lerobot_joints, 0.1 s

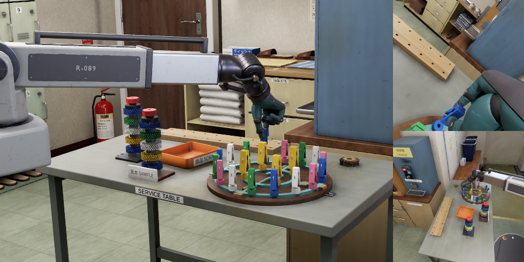R joints 17 84 158 25 -55 -43, 758 -141 101, 0 1 -100, 96 29 0, 0, tips 16 37 121, 16 63 122, 7 33 70, -8 29 64, -17 31 57. Torso joints 666. Base. Camera -477 -1365 542, 61 75 -24, 77 -63 -3
{"j1.pos": 17.3, "j2.pos": 84.1, "j3.pos": 158.0, "j4.pos": 24.8, "j5.pos": -54.7, "j6.pos": -42.9, "grip.pos": 0, "thumb_x.pos": 16.2, "thumb_y.pos": 36.6, "thumb_z.pos": 121.3, "index_x.pos": 16.3, "index_y.pos": 62.6, "index_z.pos": 122.4, "middle_x.pos": 7.0, "middle_y.pos": 32.7, "middle_z.pos": 69.8, "ring_x.pos": -7.7, "ring_y.pos": 28.6, "ring_z.pos": 64.2, "little_x.pos": -17.2, "little_y.pos": 31.3, "little_z.pos": 56.5, "t1.pos": 665.8, "forward.pos": 0.0, "left.pos": 0.0, "turn_left.pos": 0.0}

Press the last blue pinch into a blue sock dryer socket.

{"j1.pos": 17.7, "j2.pos": 83.2, "j3.pos": 159.8, "j4.pos": 25.0, "j5.pos": -54.1, "j6.pos": -43.7, "grip.pos": 0, "thumb_x.pos": 17.4, "thumb_y.pos": 48.3, "thumb_z.pos": 116.9, "index_x.pos": 17.6, "index_y.pos": 52.0, "index_z.pos": 120.3, "middle_x.pos": 7.0, "middle_y.pos": 32.8, "middle_z.pos": 69.6, "ring_x.pos": -7.8, "ring_y.pos": 28.8, "ring_z.pos": 63.6, "little_x.pos": -16.6, "little_y.pos": 31.0, "little_z.pos": 57.6, "t1.pos": 665.9, "forward.pos": 0.0, "left.pos": 0.0, "turn_left.pos": 0.0}
